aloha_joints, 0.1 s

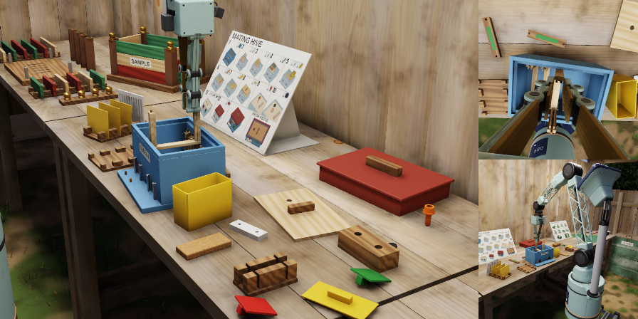R joints 40 14 119 1 47 1, 472 -371 209, 0 1 -100, -67 -74 -1, 17. Torso joints 46. Base. Camera -807 -1092 634, 84 39 -37, 42 -91 0
[0.705, 0.246, 2.070, 0.012, 0.829, 0.020, 0.10, 0.046, 0.000, 0.000, 0.000]

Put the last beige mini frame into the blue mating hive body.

[0.705, 0.252, 2.078, 0.013, 0.814, 0.020, 0.06, 0.046, 0.000, 0.000, 0.000]
